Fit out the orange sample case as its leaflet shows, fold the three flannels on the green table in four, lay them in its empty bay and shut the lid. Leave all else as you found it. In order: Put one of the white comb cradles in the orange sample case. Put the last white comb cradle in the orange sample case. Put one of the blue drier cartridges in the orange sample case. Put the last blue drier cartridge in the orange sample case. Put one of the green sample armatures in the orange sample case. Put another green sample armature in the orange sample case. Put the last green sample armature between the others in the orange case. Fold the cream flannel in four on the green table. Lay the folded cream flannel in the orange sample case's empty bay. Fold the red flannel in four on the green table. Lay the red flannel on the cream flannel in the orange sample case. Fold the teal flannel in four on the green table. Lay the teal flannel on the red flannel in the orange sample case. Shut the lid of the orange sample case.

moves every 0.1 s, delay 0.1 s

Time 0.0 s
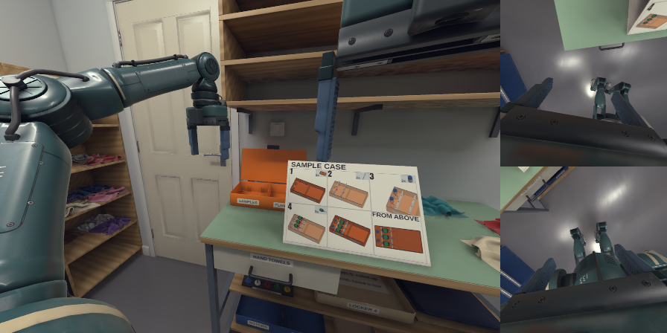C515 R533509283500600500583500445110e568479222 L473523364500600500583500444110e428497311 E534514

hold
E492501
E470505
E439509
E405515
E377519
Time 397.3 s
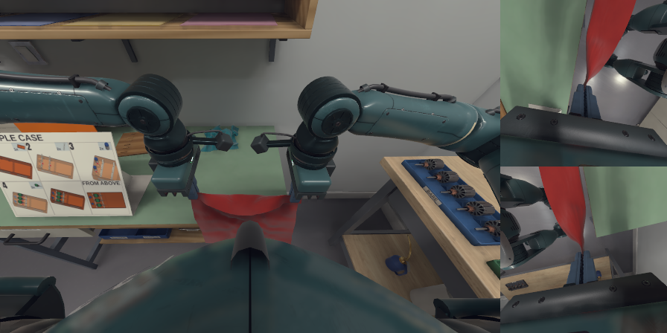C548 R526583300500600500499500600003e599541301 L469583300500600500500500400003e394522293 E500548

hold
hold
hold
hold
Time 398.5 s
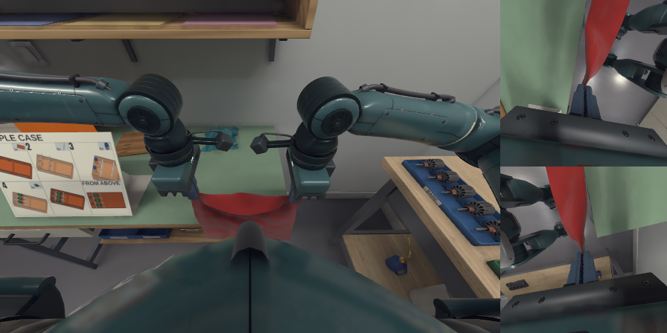C548 R525583300500600500500500600003e599541301 L469583300500600500500500400003e395522293 E500548

hold
hold
hold
hold
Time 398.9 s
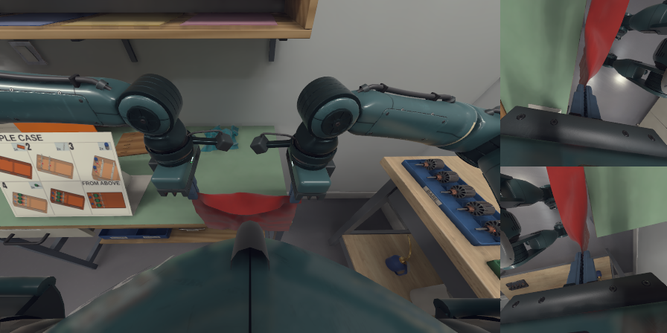C548 R525583300500600500500500600003e599541301 L469583300500600500500500400003e395522293 E500548

hold
hold
hold
hold
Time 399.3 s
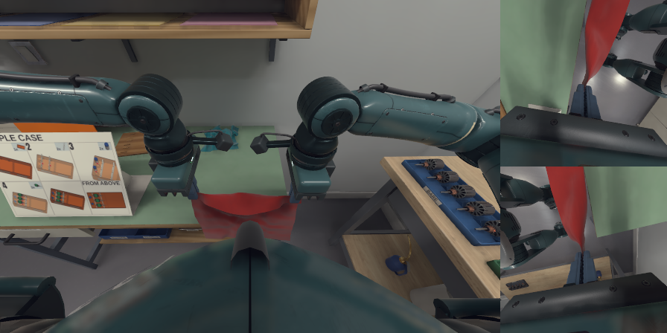C548 R525583300500600500500500600003e599541301 L469583300500600500500500400003e395522293 E500548

hold
hold
hold
hold
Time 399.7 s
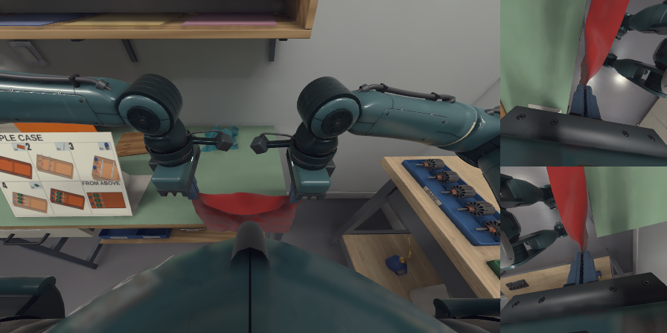C548 R525583300500600500500500600003e599541301 L469583300500600500500500400003e395522293 E500548

hold
hold
hold
hold
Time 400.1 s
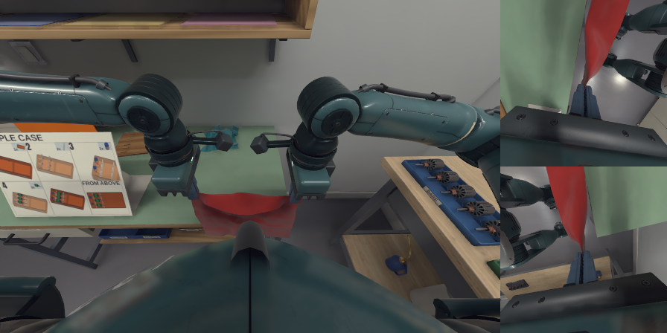C548 R525583300500600500500500600003e599541301 L469583300500600500500500400003e395522293 E500548

hold
hold
hold
hold
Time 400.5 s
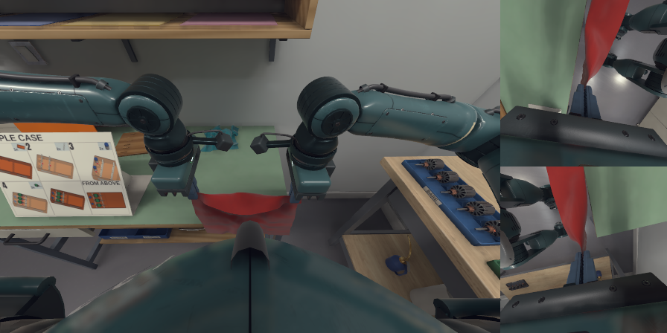C548 R525583300500600500500500600003e599541301 L469583300500600500500500400003e395522293 E500548

hold
R501510501 L499509501
R501519502 L499519502
R502524502 L498525502
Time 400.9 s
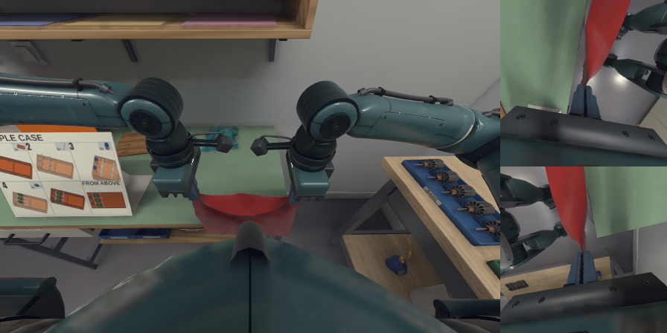C548 R526587301500600500500500600003e600543301 L468586301499600499500499400003e394524294 E500548

R501524502 L498524503
R501525506 L498525506
R501524511 L499525511
R501525513 L499526513e501510503
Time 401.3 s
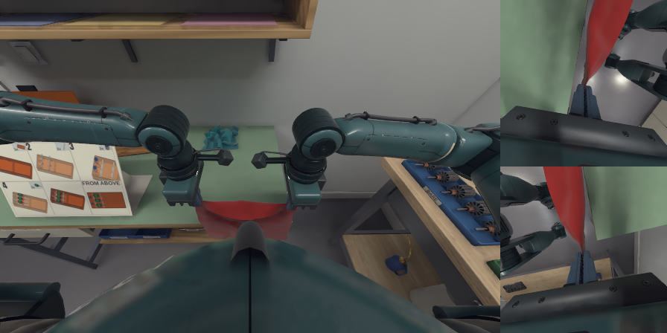C548 R526597303500600499499501600003e601549300 L468597303500600499500499400003e395530295 E500548

R501524514 L499524514
R500519517 L499519517
R500513522 L500513521
R499510524 L500510524
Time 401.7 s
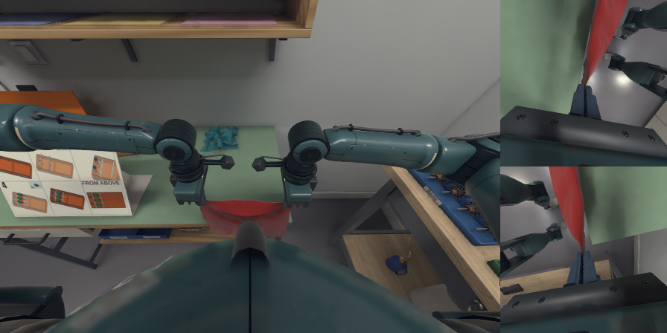C548 R526605310500600499499501600003e600552299 L468605310500600500501500400003e396533296 E500548

R500510524 L500510524
R500510524 L500510524
R499510524 L500510523
R499510524 L500510523
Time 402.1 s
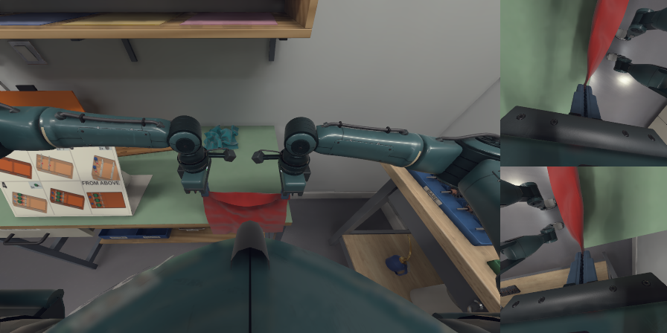C548 R526609319500600499499501600003e599553300 L468608319500600500500500400003e398535298 E500548

R500510524 L499510524
R500510524e493499504 L499510524e508502507
R499509524 L500510524
R499507524 L500507524
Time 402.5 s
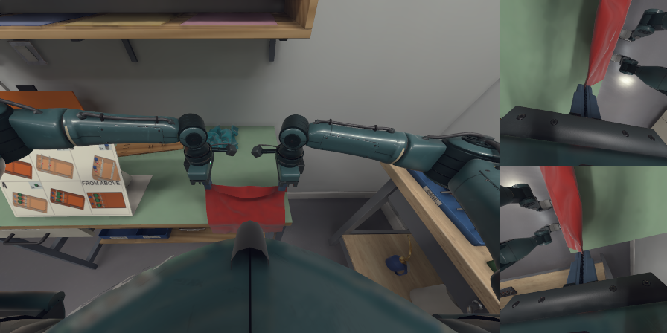C548 R526614330500600500499500600003e595555302 L467614330500600500500500400003e402538301 E500548

R499506524 L500505523
R500504524 L500504523500500500500
R500504523 L500504523
R500504524 L500504524
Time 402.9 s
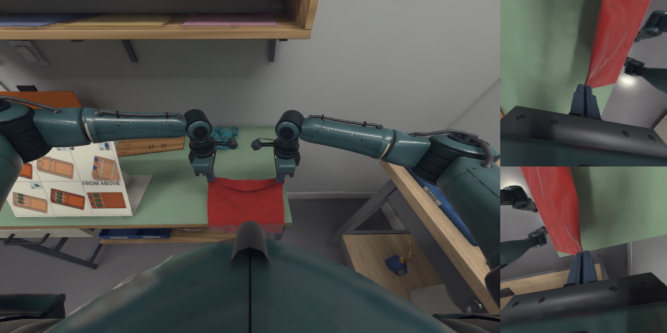C548 R526616339500600499499501600003e592555303 L467616339500600500500500400003e405539303 E500548

R499504524 L500504524
R499504524 L500504523
R499504524 L500504523
R500504525 L499505523500500500500
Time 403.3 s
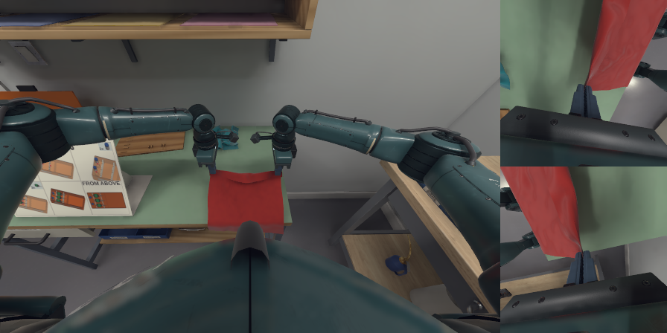C548 R526618350501600499499501600003e585556306 L467617350500600500500500400003e411542306 E500548

R500504524501500501500 L500505523
R500504524 L500504523e517502507
R500504524 L500504523
R499504524 L500504523
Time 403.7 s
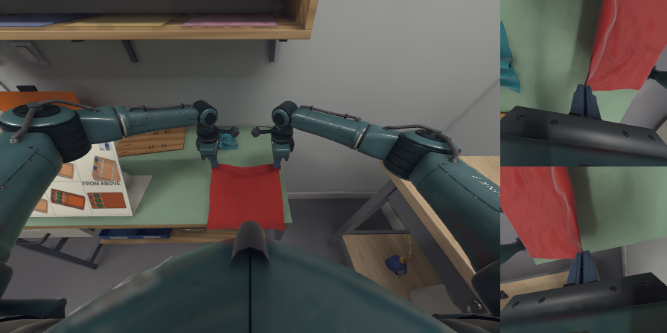C548 R526620359500600500499500600003e581556307 L467619359500600500500500400003e416544308 E500548

R499504522 L500505522
R500502514 L500502514500500500500
L500501505
hold
